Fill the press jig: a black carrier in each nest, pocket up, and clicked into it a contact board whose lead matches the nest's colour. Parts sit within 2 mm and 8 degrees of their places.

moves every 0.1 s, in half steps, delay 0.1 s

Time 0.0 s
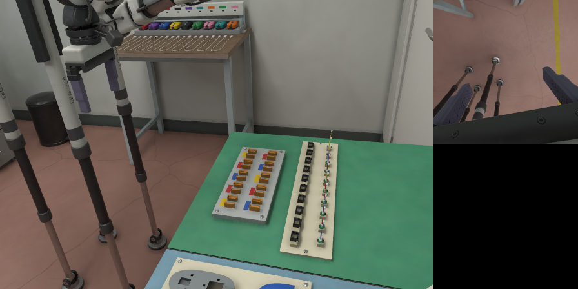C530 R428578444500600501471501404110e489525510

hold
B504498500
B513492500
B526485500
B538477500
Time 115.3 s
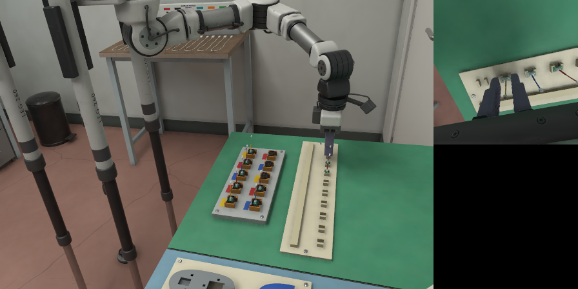C530 R561632459500600501471501404018e530555541

hold
R500500500500500500482
hold
hold
hold
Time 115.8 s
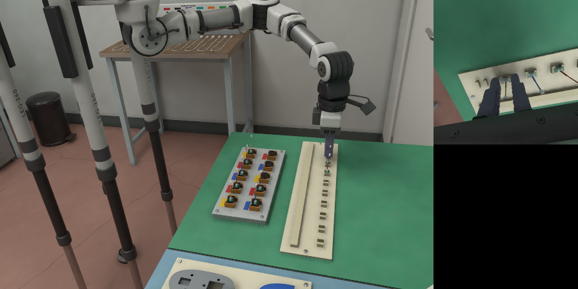C530 R561633459500600501471501404012e530555541

hold
hold
R500498500
R497488502
R489474501
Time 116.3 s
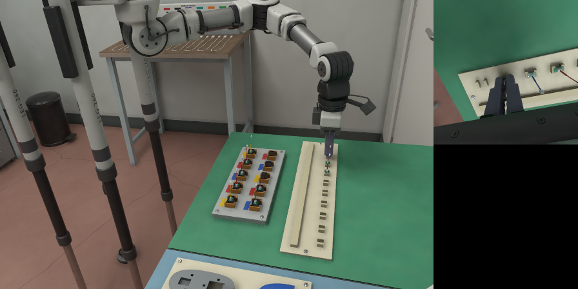C530 R561633459500600501471501404005e530555541

R465464503
R438464500e493486520
R418476480e498488501
R410490454e508494477
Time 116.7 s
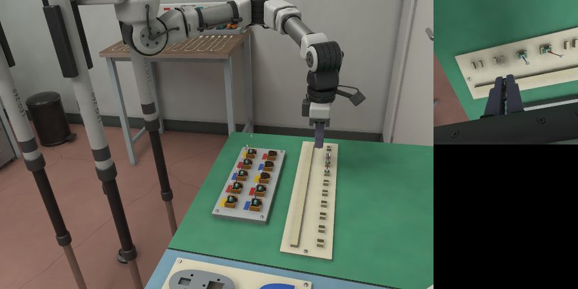C530 R553626459500600501471501404005e529552544

R408498437
R408496434
R407502440
R411504447
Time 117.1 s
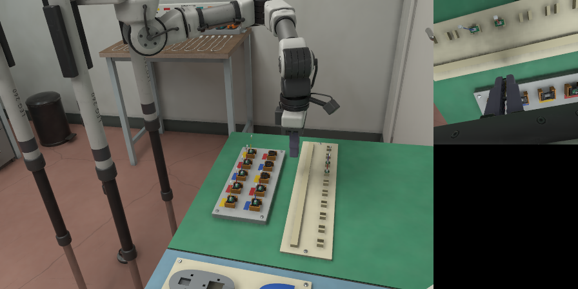C530 R535625446500600501471501404005e531551536

R420506455
R435506465
R453504478
R469502485
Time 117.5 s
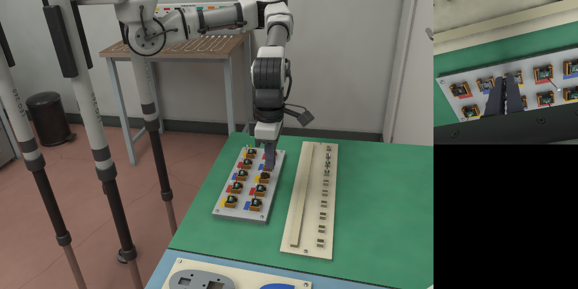C530 R520626437500600501471501404005e534551525

hold
R496500497
hold
R500500500
R500502500
R500508500
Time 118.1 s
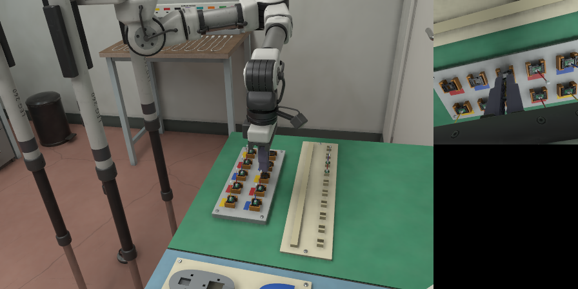C530 R517626436500600501471501404005e534551523

R500514500
R500516500
R500516500
R502516499
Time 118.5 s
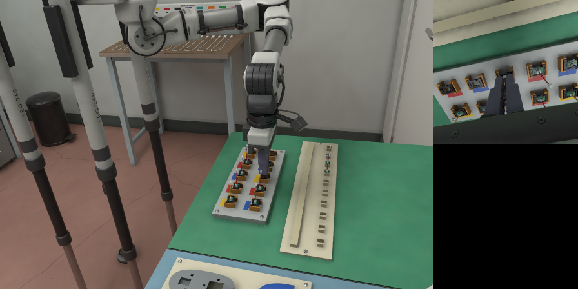C530 R517628436500600501471501404005e534553523

R500516500
R500516500
R500520500
hold
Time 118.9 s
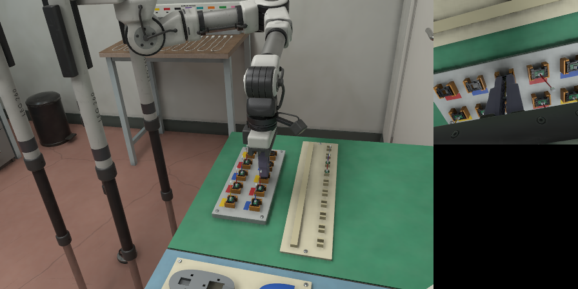C530 R517630436500600501471501404005e534553522

hold
R500510500
R500502500500500500513
hold
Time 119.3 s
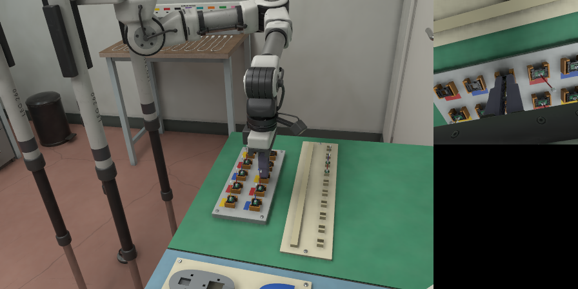C530 R517630436500600501471501404005e534553522

R500500500
R500500500
R502498499
R506488499
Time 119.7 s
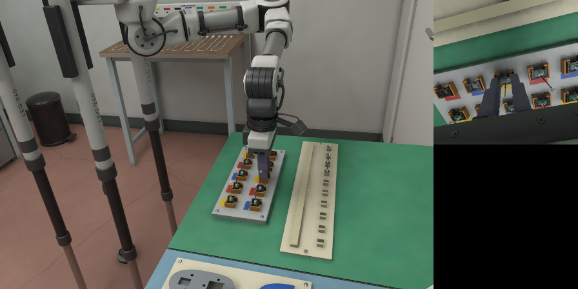C530 R517630436500600501471501404018e534553522

R511474496
R523450492
R535436492
R557440503
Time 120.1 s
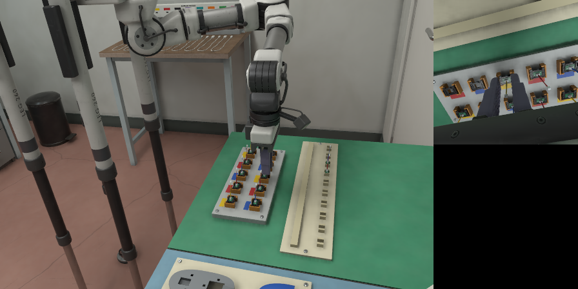C530 R519625435500600501471501404018e534551523

R577458514e495488528
R592482529e494502535
R597500535
R598510539
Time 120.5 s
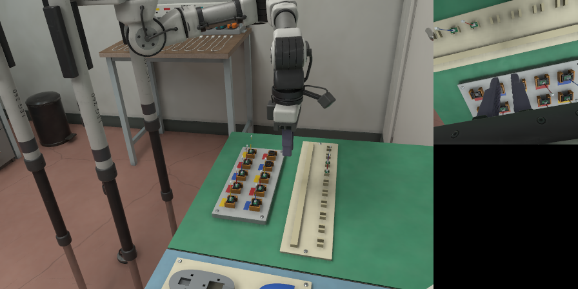C530 R534616438500600501471501404018e533547527

R593510540
R579508534
R566506527
R545506519
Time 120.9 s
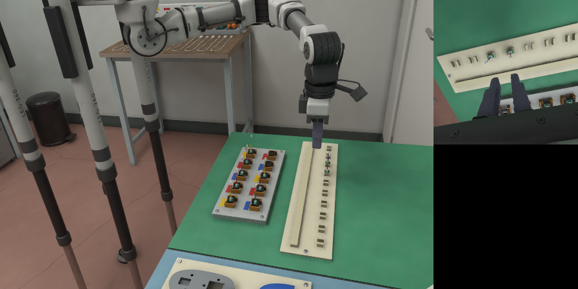C530 R552618446500600501471501404018e532549533

R530504513
hold
R505500502
hold
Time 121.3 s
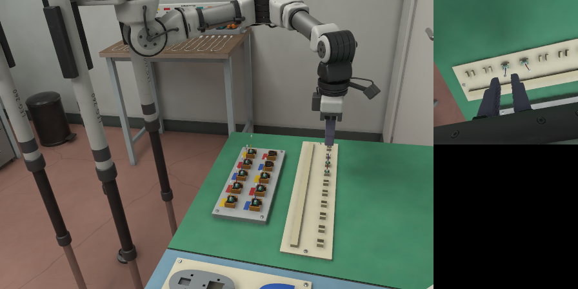C530 R559619449500600501471501404018e532550535

hold
R500508500
R500518500
R500532500
R500542500
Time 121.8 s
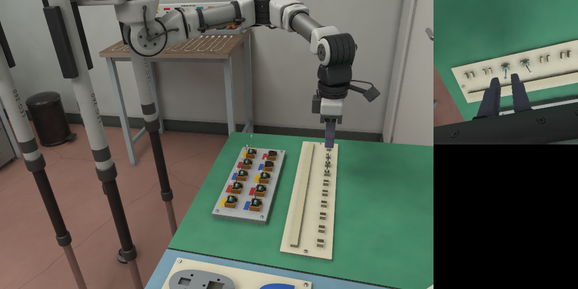C530 R559621449500600501471501404018e532551534

R500544500
R500540500
R500534500
R500526500
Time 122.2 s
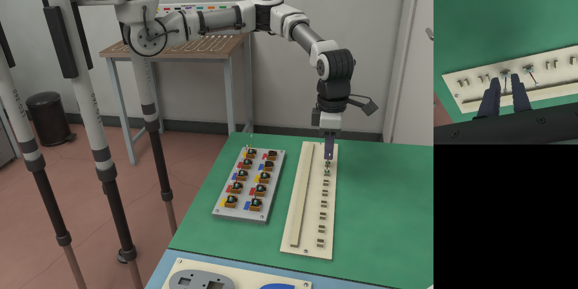C530 R559630449500600501471501404018e532555534

R500518500
R500512500
hold
hold
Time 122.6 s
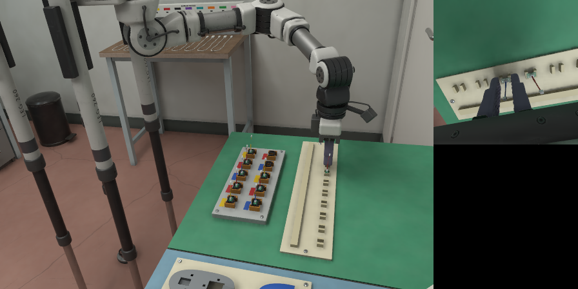C530 R559633449500600501471501404018e532557534

R500500500500500500482
hold
hold
hold
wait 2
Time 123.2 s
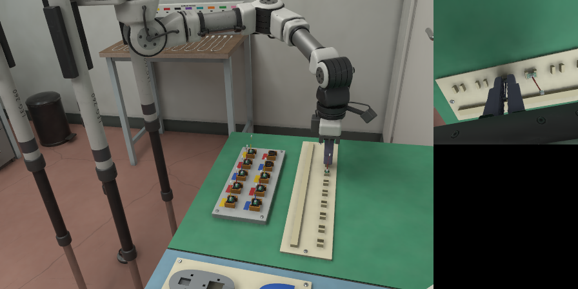C530 R559633449500600501471501404005e532557534

R500498500
R497488502
R489476501
R464470502
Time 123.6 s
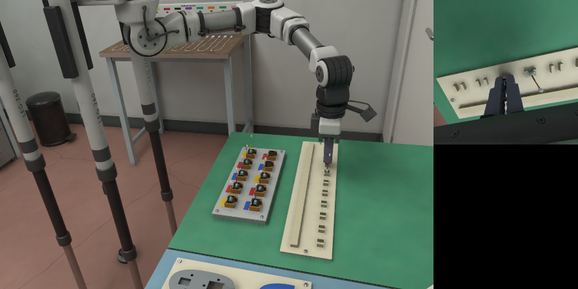C530 R558632449500600501471501404005e532556534

R436474501
R413480500
R402484500
R399490499
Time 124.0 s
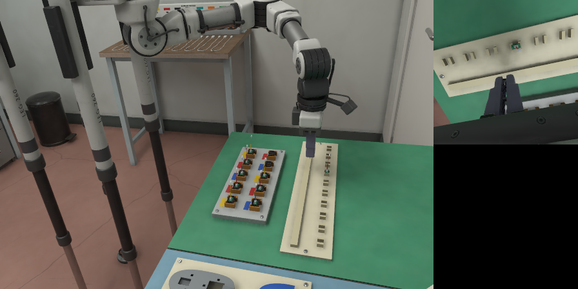C530 R545627449501600501471501404005e531553536

R403496499e499498503
R417500498e502506495
R431504500
R453504501
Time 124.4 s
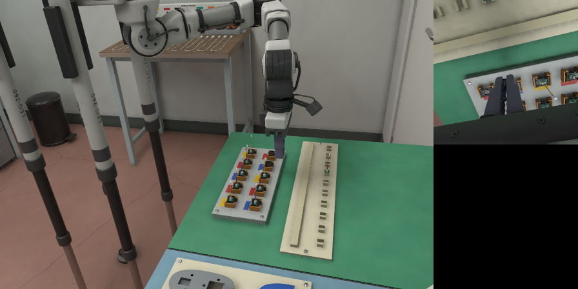C530 R526625448501600501471501404005e531552537

R470506500
R487502501
hold
hold
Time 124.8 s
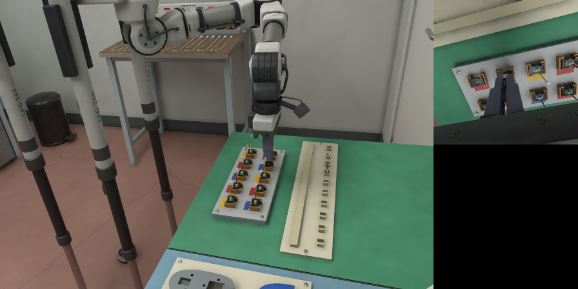C530 R521626448500600501471501404005e531552536

hold
R502508499
R500514500
R500518500
R500516500
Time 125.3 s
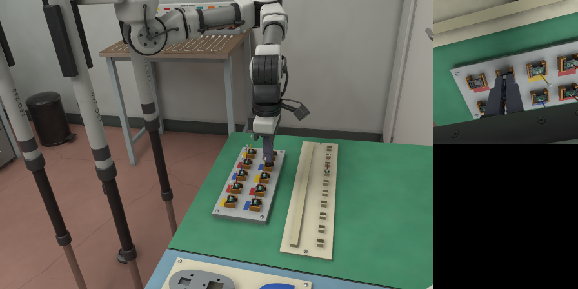C530 R521628448500600501471501404005e531553536

R500514500
R500514500
R500514500
R500518500
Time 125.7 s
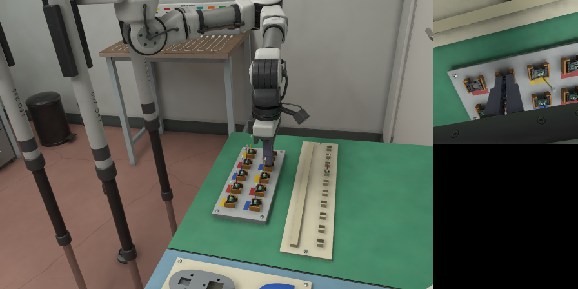C530 R521630448500600500471501404005e532554536

R500520500
hold
hold
R500508500
R500502500501500502513
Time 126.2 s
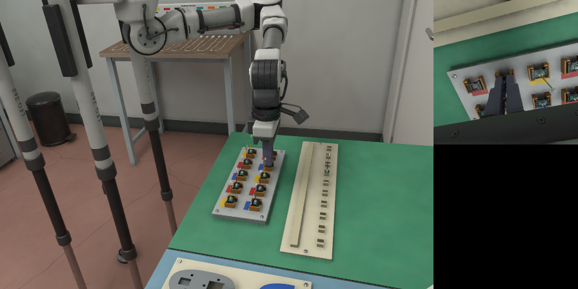C530 R521630448501600500471501404005e532554536

R500500500
hold
hold
hold
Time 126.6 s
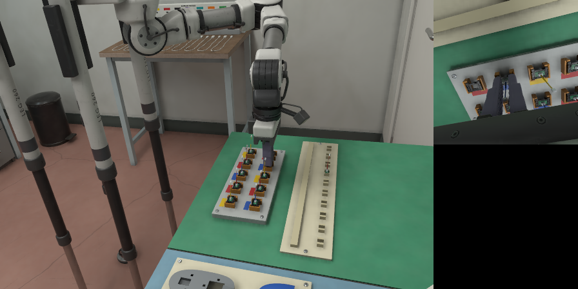C530 R521630448500600501471501404017e532554536

hold
R502496499
R505488497
R513474495
R523450492
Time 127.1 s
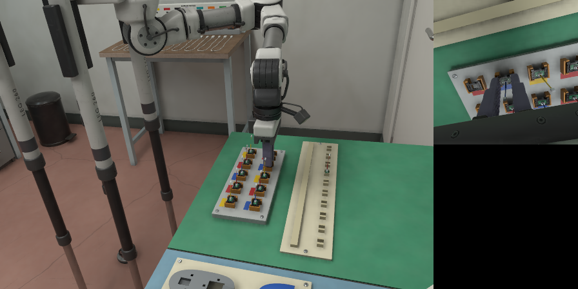C530 R521629448500600501471501404018e532554536

R537432488
R561440482
R583462476
R597488473
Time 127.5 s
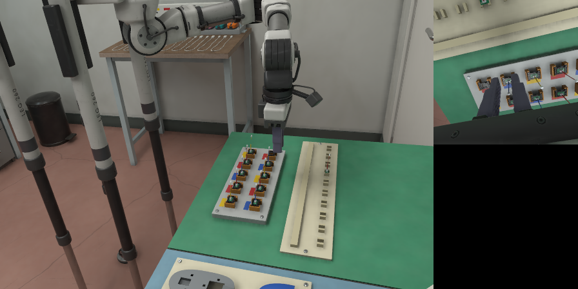C530 R529618446500600501471501404018e531548535

R599504472
R586512477
R570512482
R550508488
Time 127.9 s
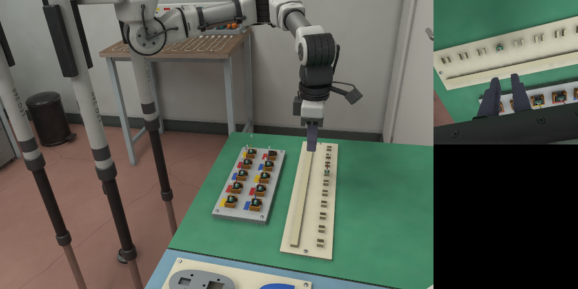C530 R548617441499600501471501404018e533549529

R533504493
R516502496
hold
hold
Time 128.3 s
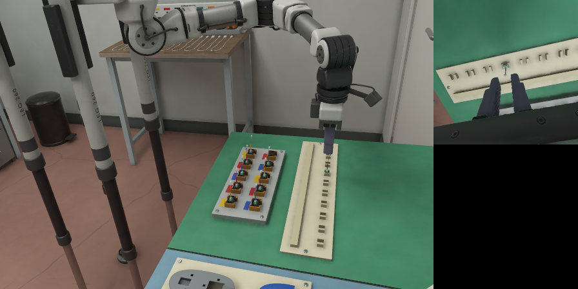C530 R556619439499600501471501404018e534550526

hold
hold
R500508500
R500518500
R500534500
